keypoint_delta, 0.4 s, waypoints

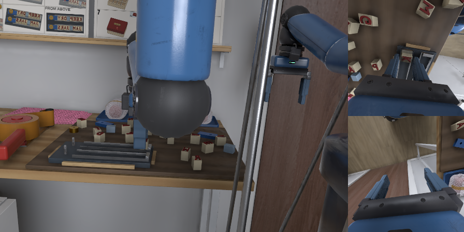R 335 151 853, 0 100 0, -100 0 6, 94. L -67 243 675, 0 100 1, 0 1 -100, 38. Base. Camera 288, 1 25 97, 100 -6 0

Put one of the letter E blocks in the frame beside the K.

R500500500 L501482501500500495500500504 B500500500
